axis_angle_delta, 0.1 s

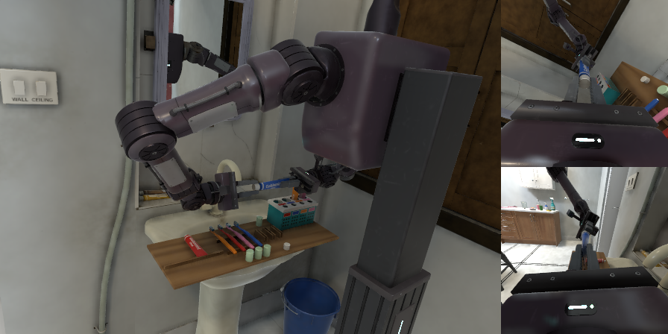R 324 -34 235, 3 100 0, 99 -3 15, 8. L 333 76 232, -8 -100 1, -39 2 -92, 21. Base. Camera -432 693 623, 75 -58 -31, -58 -81 11

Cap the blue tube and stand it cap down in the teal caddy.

right position: -0.1 0.2 0.0; rotation: 0.09 1.00 -0.03 19.1; gripper: 0.6
left position: 0.1 -0.2 0.1; rotation: -0.11 -0.99 0.00 18.5; gripper: 0.0
base: 0.0 0.0 0.0
